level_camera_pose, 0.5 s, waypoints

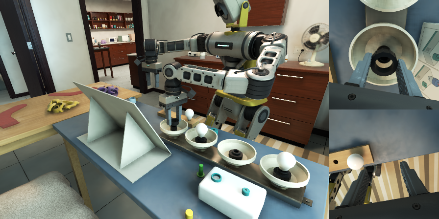R -76 277 989, 0 100 0, -74 0 67, 53. L 26 350 682, 0 100 0, -80 0 -60, 41. Base. Camera 450, -1 40 92, 100 4 0
R481569497500600500426500567053 L507587421500600500420500440041 B500500500

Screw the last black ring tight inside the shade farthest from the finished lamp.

L506589421500600500420500440036
